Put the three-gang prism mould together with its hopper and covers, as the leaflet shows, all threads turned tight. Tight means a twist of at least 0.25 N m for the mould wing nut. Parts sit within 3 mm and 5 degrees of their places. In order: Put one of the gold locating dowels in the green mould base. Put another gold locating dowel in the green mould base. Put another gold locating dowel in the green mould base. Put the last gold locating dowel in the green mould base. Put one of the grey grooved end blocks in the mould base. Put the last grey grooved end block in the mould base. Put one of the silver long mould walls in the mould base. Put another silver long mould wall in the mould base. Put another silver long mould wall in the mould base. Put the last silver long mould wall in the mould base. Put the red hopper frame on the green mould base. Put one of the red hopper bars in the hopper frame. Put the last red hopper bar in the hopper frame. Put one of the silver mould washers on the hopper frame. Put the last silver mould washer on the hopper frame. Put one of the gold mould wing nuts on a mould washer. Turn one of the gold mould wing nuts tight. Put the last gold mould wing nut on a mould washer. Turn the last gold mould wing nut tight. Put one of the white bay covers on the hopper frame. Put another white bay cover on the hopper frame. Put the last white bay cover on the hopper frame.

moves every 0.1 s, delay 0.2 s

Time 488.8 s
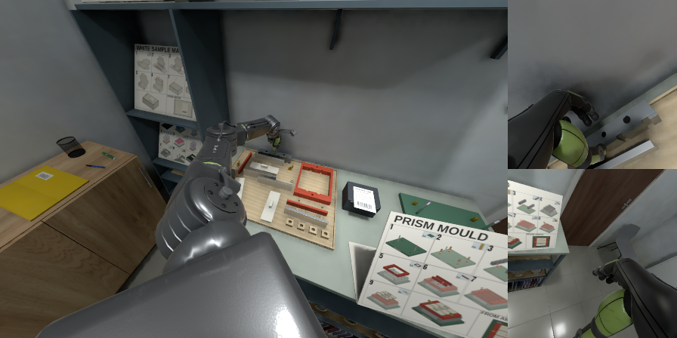C543 R611555173500600500591500542096t515488623i521606624m504606625r487607622l472604602e563551108 L531637437500600501467501406037t515479624i523427625m506429625r490460566l478461559e476570357 E566543

Lm501492501
hold
hold
Lm501493500
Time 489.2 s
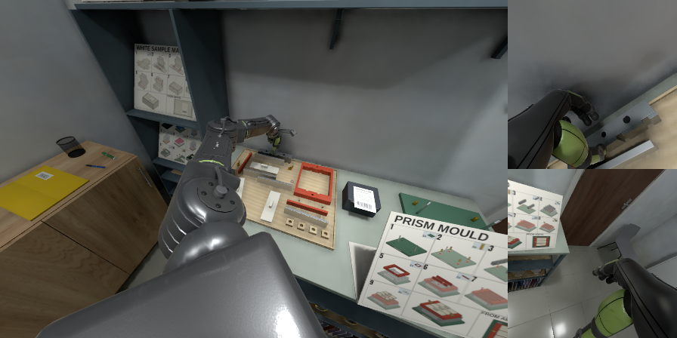C543 R611554173500600500591500542096t515488623i521606624m504606625r487607622l472604602e563551108 L531637437500600500467500406037t515479624i523427625m506428626r490460566l478461559e477568357 E566543

L501498502
L501506500500500499500
L501515498500500498500m501492500
L501521499
L500520500
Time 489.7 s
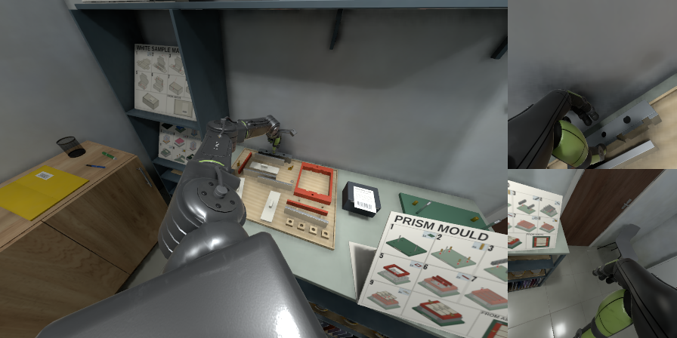C543 R611555173500600500591500542096t515488623i521606624m504606625r487607622l472604602e563551108 L531639437502600502467502406039t515479624i523427625m507424626r490460566l478461559e477569357 E566543

L500513500m500496500
Lm499497500
Lm499498500
Lt501500501
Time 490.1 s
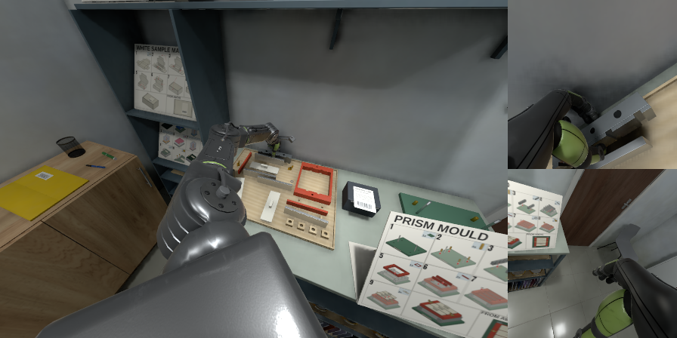C543 R611555173500600500591500542096t515488623i521606624m504606625r487607622l472604602e563551108 L531645437502600502467502406038t515479624i523427625m507424625r490460566l478461559e478572356 E566543

L499501501t501499501i500502500m500502500
L498502501t501497500
L497502500t501490498i500506499m500505499r500500498l501500498
Lt500499500i500501500m500502500r500500501l501500500
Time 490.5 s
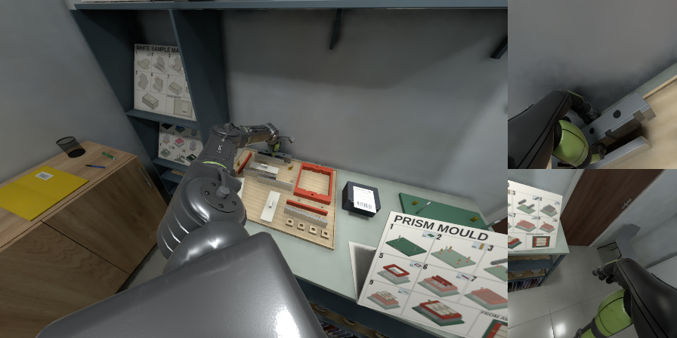C543 R611555173500600500591500542096t515488623i521606624m504606625r487607622l472604602e563551108 L531645437502600502467502406036t515478625i523428625m506426625r490460566l478461559e478572356 E566543

L498499500499499500500r500500501
L499499500t499501500
hold
hold
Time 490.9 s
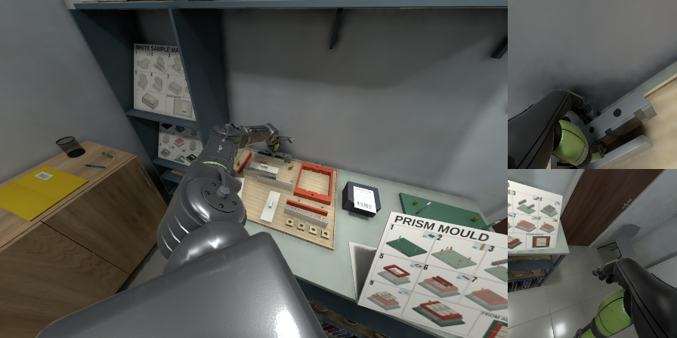C543 R611554173500600500591500542096t515488623i521606624m504606625r487607622l472604602e562551107 L531646437502600500467501405033t516478625i523430625m506429625r490460566l479461559e479572356 E566543

hold
L498499499
Lt499500500
L498499499
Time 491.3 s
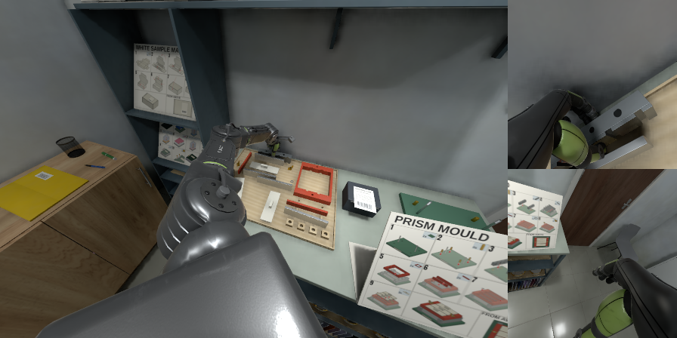C543 R611554173500600500591500542096t515488623i521606624m504606625r487607622l472604602e562551107 L530646436502600500468501405034t515478624i523430625m506429625r490460566l479461559e479572356 E566543

hold
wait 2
L500498499
L501498498
hold
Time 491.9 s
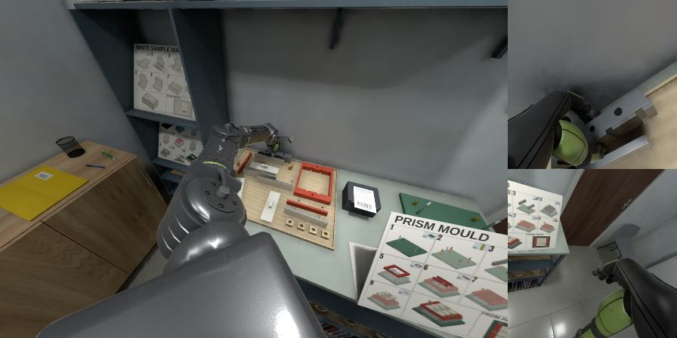C543 R611554173500600500591500542096t515488623i521606624m504606625r487607622l472604602e562551107 L530646436502600500468500405033t515477624i523430625m506429625r490460566l479461559e478572356 E566543

hold
Lt501500500
hold
Lt501495500i500505500m500505500
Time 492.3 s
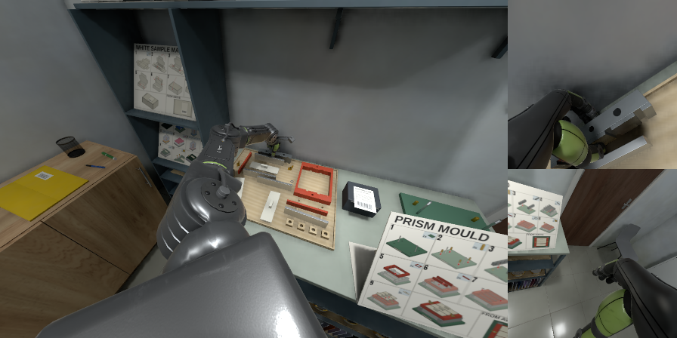C543 R611554173500600500591500542096t515488623i521606624m504606625r487607622l472604602e562551107 L531646436502600500468501405033t515477624i523430625m506429625r490460566l479461559e478572356 E566543

hold
Lt500501500i500502500m500505500
L500499499t501491498i500504499m500504498r500500499
Lt502473491i499512496m499512495r500500497l500500498
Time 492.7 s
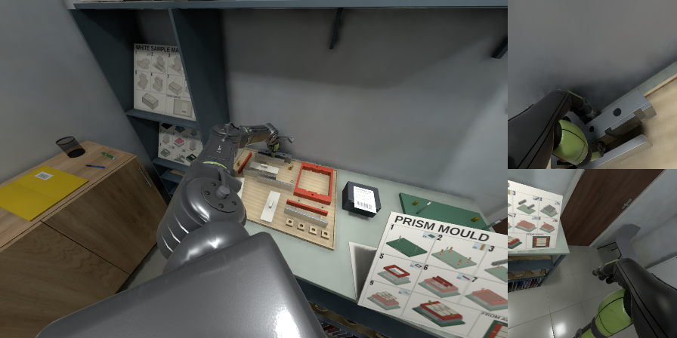C543 R611554173500600500591500542096t515488623i521606624m504606625r487607622l472604602e562551107 L531646436502600500468501405028t515475624i524432625m507432625r490460566l479461559e478572356 E566543

Lt505459482i498520493m499518491
Lt506456479i497522492m499520491r500500497l501500497
Li497522492m499521491r500500497
Lr500500497l501499498
Lr500500497l500500498
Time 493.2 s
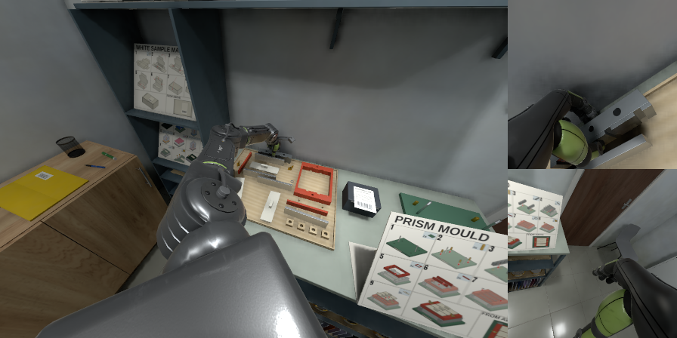C543 R611554173500600500591500542096t515488623i521606624m504606625r487607622l472604602e563551107 L531646436502600500468501405026t515473624i524433625m507433625r490460562l479461556e478572356 E566543

Lr500500497l500500498
hold
Li497523492r500499497l500499498
L500498500
L501498500
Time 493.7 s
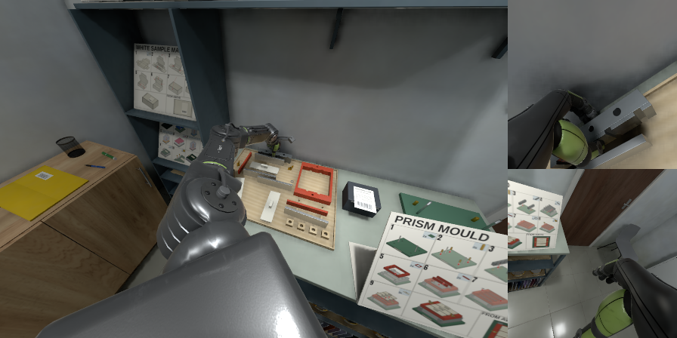C543 R611554173500600500591500542096t515488623i521606624m504606625r487607622l472604602e562551107 L531646436502600500468501405026t515473624i524433625m507433625r490460559l479461553e478572356 E566543

Lr500499499l500499499
hold
hold
L501497500r499499499l500499499
L501496500
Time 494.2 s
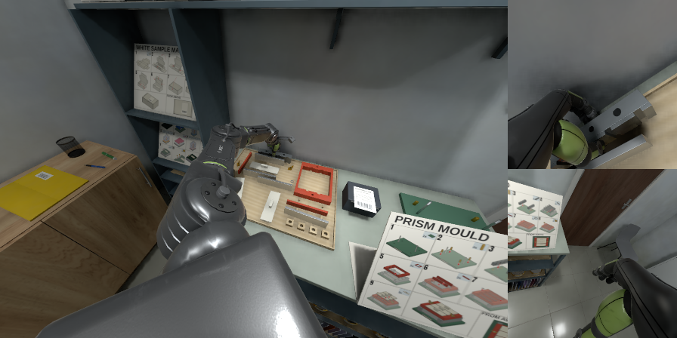C543 R611554173500600500591500542096t515488623i521606624m504606625r487607622l472604602e563551107 L531646436501600500468500405026t515474624i524433625m507433625r490458556l478458551e479572356 E566543

L500495500
L500494500
L500492500
L501491500
L501490500
L500489499
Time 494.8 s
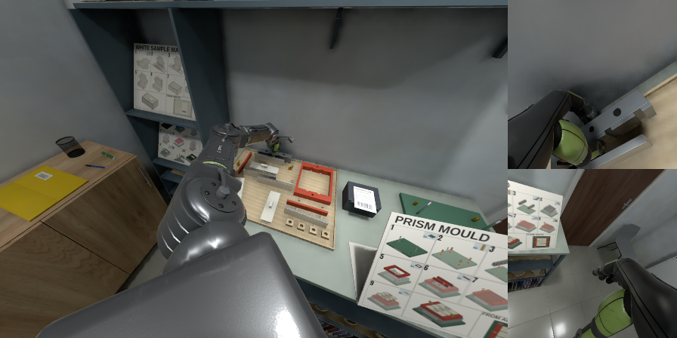C543 R611554173500600500591500542096t515488623i521606624m504606625r487607622l472604602e562551107 L531646436501600500467500405026t515474624i524433625m507433625r490458556l478458551e478572355 E566543

L499487499
L499486499
L499486498
L499488498
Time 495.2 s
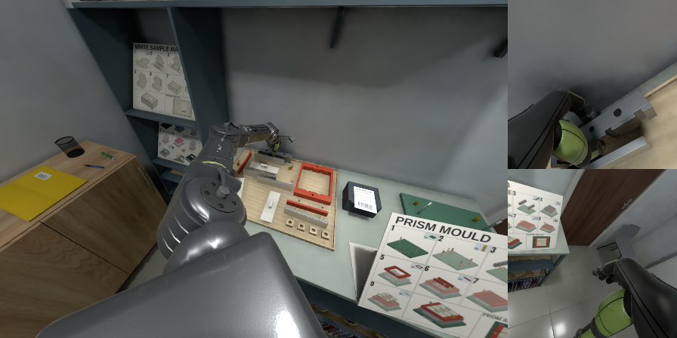C543 R611554172500600500591500542096t515488623i521606624m504606625r487607622l472604602e562551106 L531644435501600500467500405026t515473624i524433625m507433625r490458556l478458551e477571355 E566543

L499485499
hold
L500489498
hold
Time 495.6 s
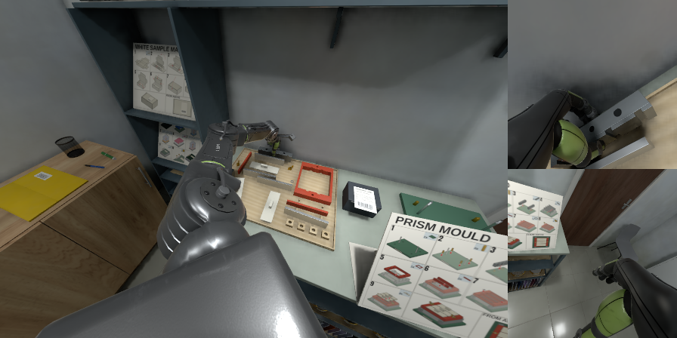C543 R611554172500600500591500542096t515488623i521606624m504606625r487607622l472604602e562551106 L530642436502600500468500405026t515473624i524433625m507433626r490458556l478458551e476570355 E566543

hold
L499490498
L500488498
L500484498
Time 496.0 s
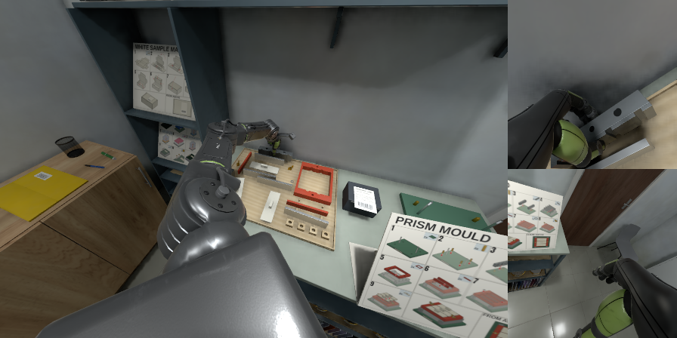C543 R611554172500600500591500542096t515488623i521606624m504606625r487607622l472604602e562551106 L531642435501600500468500405026t515473624i524433625m507433626r490458556l478458551e476570355 E566543

L500481498
L499477498
L500475496500502500500
L501475494500505500500
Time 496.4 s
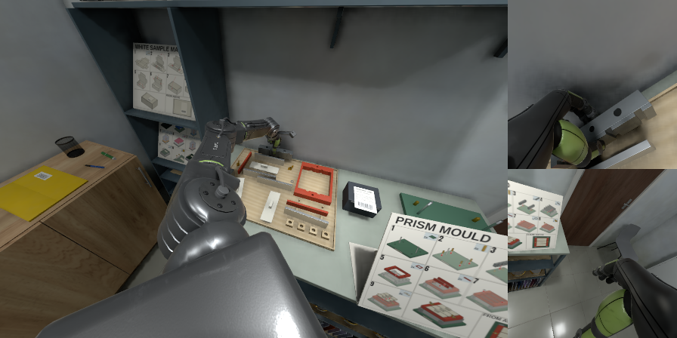C543 R611554172500600500591500542096t515488623i521606624m504606625r487607622l472604602e562551106 L531638435502600500468500405026t515473624i524433626m507433626r490458556l478458551e474568355 E566543

L503475492500508499500
L504478488500511499500
L504481486500514500500
L505483484500516500500
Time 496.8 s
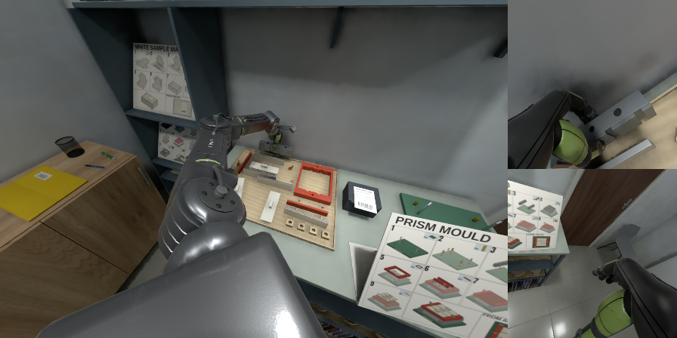C543 R611554172500600500591500542096t515488623i521606624m504606625r487607622l472604602e562551106 L532630433502600500459500409026t515473624i524433626m507433626r490458556l478458551e470564355 E566543

L506482484500517500500
L506482483500517500500
L505482484500517500500
L505483484500517500500
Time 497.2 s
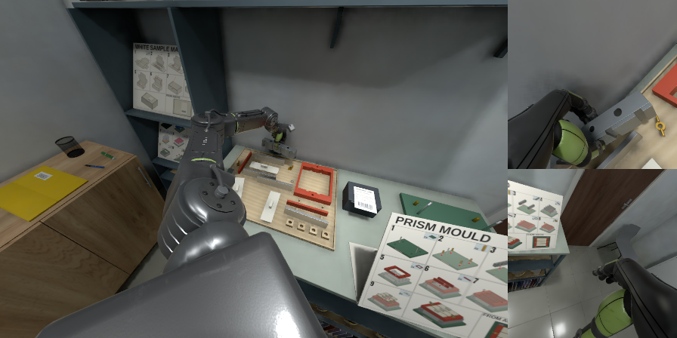C543 R611554172500600500591500542096t515488623i521606624m504606625r487607622l472604602e562551106 L535625426501600499436500424026t515473624i524433626m507433626r490458556l478458551e466562355 E566543

L506482484500517499500
L506482483500517500500
L506482483500517500500
L506482483499517500500
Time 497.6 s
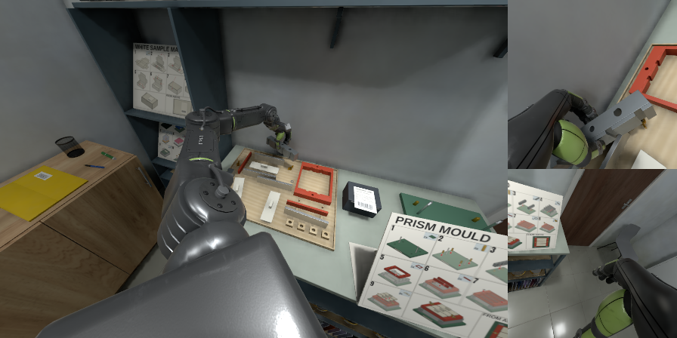C543 R611554172500600500591500542096t515488623i521606624m504606625r487607622l472604602e562551106 L537621420500600500418500443026t515473624i524433626m507433626r490458556l478458551e464560354 E566543

L505482484499517500500
L505482484500516500500
L505483484500516500500
L505486485500514500500
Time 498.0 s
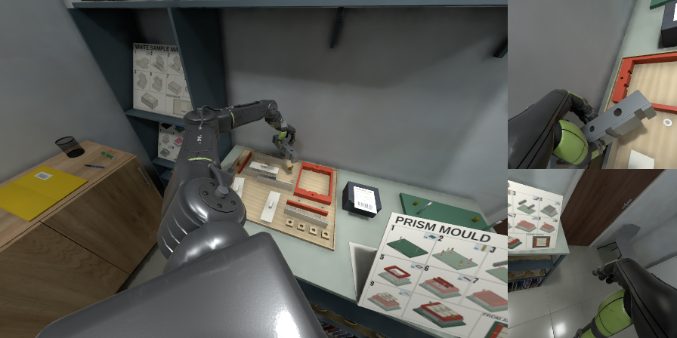C543 R611554172500600500591500542096t515488623i521606624m504606625r487607622l472604602e562551106 L540616414500600499406500466026t515473624i524433626m507433626r490458556l478458551e464560355 E566543

L504489488500511499500
L502495491499508500500
L501501493500506500500
L501504495
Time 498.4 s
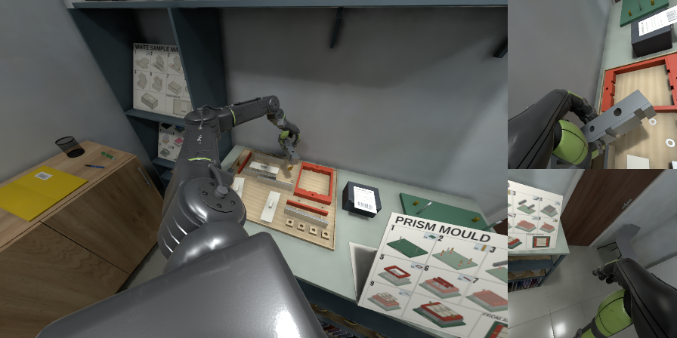C543 R611554172500600500591500542096t515488623i521606624m504606625r487607622l472604602e562551106 L541614410500600499402500482026t515473624i524433626m507433626r490458556l478458551e465561355 E566543

L500504497500501500500
L499501498e503499501
L499498498
L499494498
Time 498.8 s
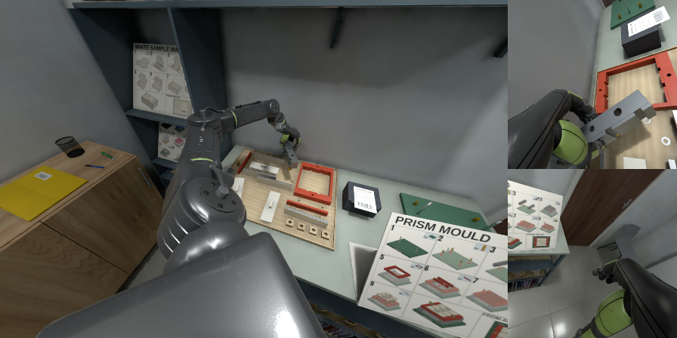C543 R611554172500600500591500542096t515488623i521606624m504606625r487607622l472604602e562551106 L542620408499600499401499486026t515473624i524433626m507433626r490458556l478458551e466561355 E566543

hold
hold
hold
hold
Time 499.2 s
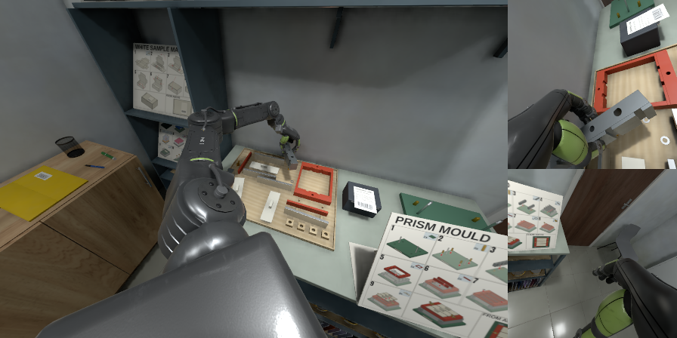C543 R611554172500600500591500542096t515488623i521606624m504606625r487607622l472604602e562551106 L542620408500600499401499486026t515473624i524433626m507433626r490458556l478458551e466561355 E566543

hold
L499492497
hold
L499492497
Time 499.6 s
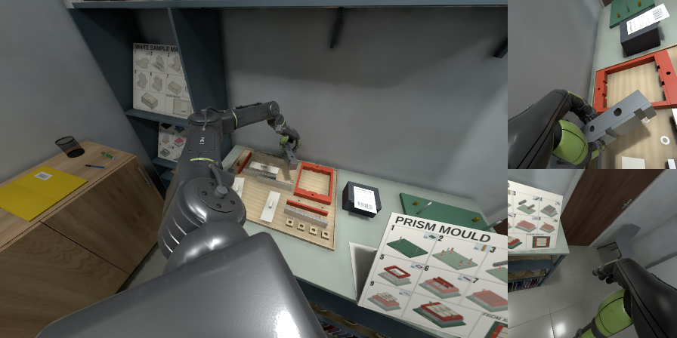C543 R611554172500600500591500542096t515488623i521606624m504606625r487607622l472604602e562551106 L542620408499600499401499486026t515473624i524433626m507433626r490458556l478458551e466561355 E566543

hold
hold
hold
hold
B501499499
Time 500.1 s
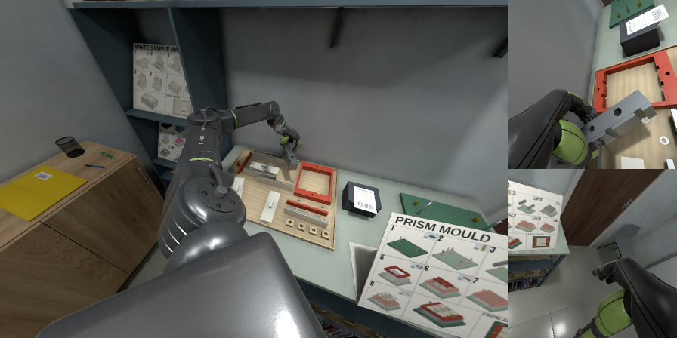C543 R611554172500600500591500542096t515488623i521606624m504606625r487607622l472604602e562551106 L542620408499600499401499486026t515473624i524433626m507433626r490458556l478458551e466561355 E566543

B503498497
B504497496
B504496496
B505496495
B506495494
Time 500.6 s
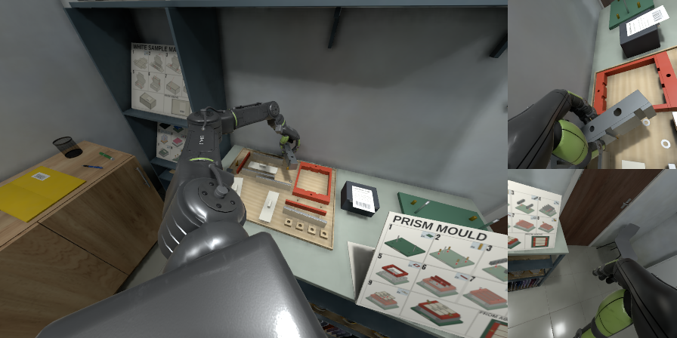C543 R612554172500600500591500542096t515488623i521606624m504606625r487607622l472604602e562551106 L542620408499600499401499486026t515473624i524433626m507433626r490458556l478458551e466561355 E566543

B506494493
L499492498 B507493493
B508493492
B509493491
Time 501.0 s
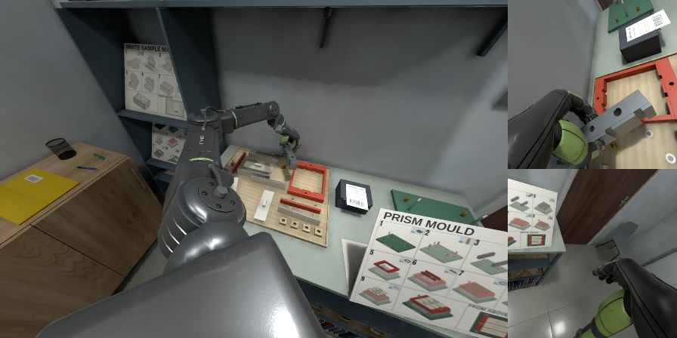C543 R611554172500600500591500542096t515488623i521606624m504606625r487607622l472604602e562551106 L542620408499600499401499486026t515473624i524433626m507433626r490458556l478458551e467561355 E566543

B510492490
B510491490
B510491489
B511490489
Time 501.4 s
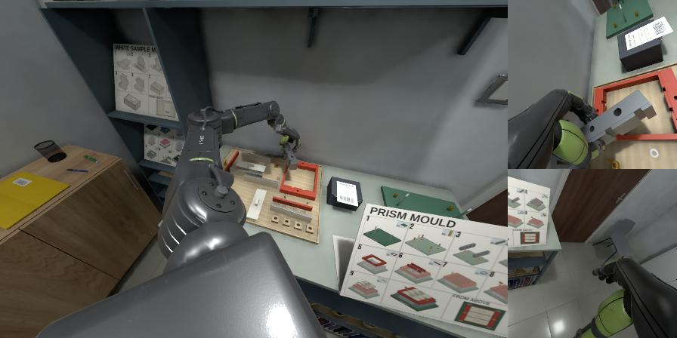C543 R611554172500600500591500542096t515488623i521606624m504606625r487607622l472604602e562551106 L542620408499600499401499486026t515473624i524433626m507433626r490458556l478458551e466561355 E566543

B512490488
B512490488
B512489487
B512489487
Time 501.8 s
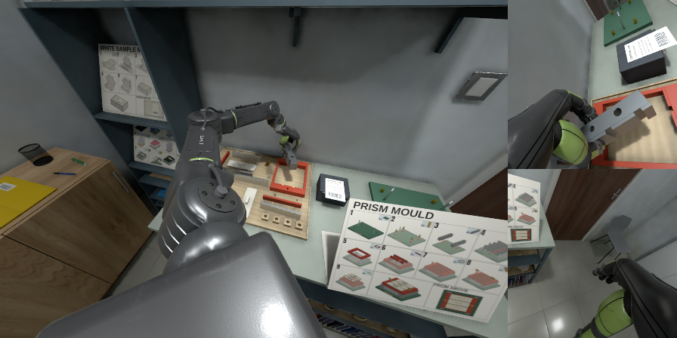C543 R611554172500600500591500542096t515488623i521606624m504606625r487607622l472604602e562551106 L542620408499600499401499486026t515473624i524433626m507433626r490458556l478458551e467561355 E566543

B512489487
B512489488
B513489488
B513489487
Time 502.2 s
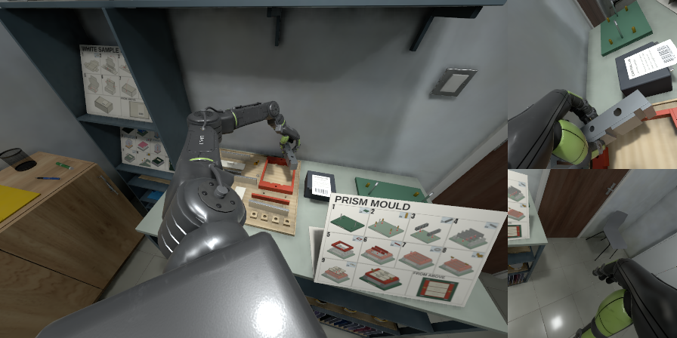C543 R611554172500600500591500542096t515488623i521606624m504606625r487607622l472604602e562551105 L542620408499600499401499486026t515473624i524433626m507433626r490458556l478458551e467561355 E566543

B512489487
B512489487
B512490487
B512490488
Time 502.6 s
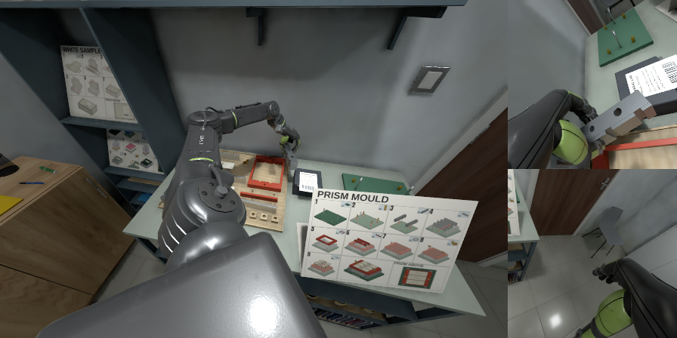C543 R611554172500600500591500542096t515488623i521606624m504606625r487607622l472604602e562551105 L542620408499600499401499486026t515473624i524433626m507433626r490458556l478458551e467561355 E566543

B511490489
B511490489
B511491489
B510492490
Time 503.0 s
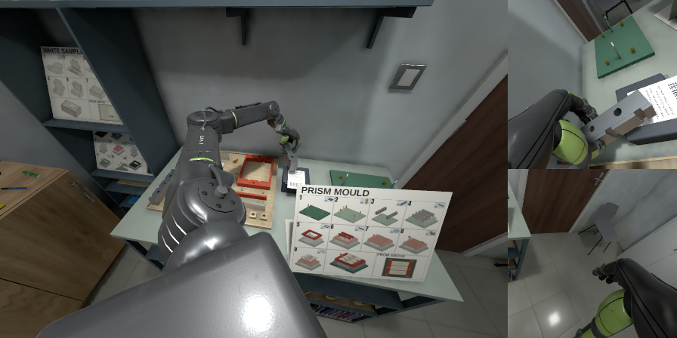C543 R611554172500600500591500542096t515488623i521606624m504606625r487607622l472604602e562551106 L542620408499600499401499486026t515473624i524433626m507433626r490458556l478458551e465561355 E566543

B509492491
B508492491
B508493492
B507494493
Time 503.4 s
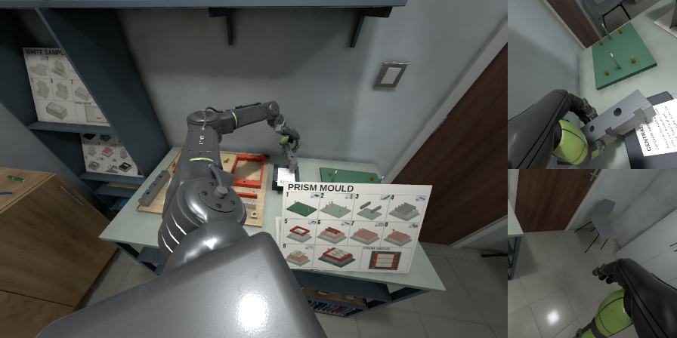C543 R611554172500600500591500542096t515488623i521606624m504606625r487607622l472604602e562551105 L542620408499600499401499486026t515473624i524433626m507433626r490458556l478458551e466561355 E566543

B506495493
B505495494
B505496495
B504497496
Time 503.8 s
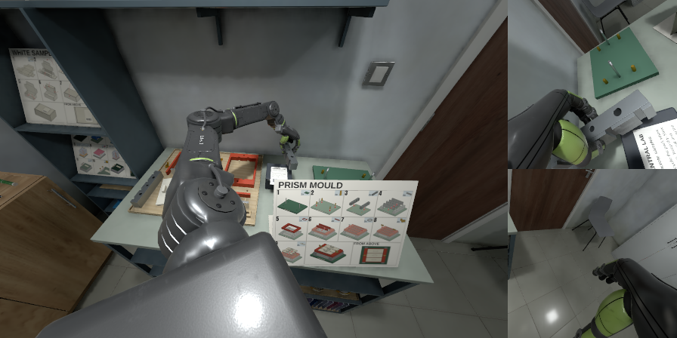C543 R611554172500600500591500542096t515488623i521606624m504606625r487607622l472604602e562551106 L542620408499600499401499486026t515473624i524433626m507433626r490458556l478458551e466561355 E566543

B503498497
B502498499
hold
B500500499
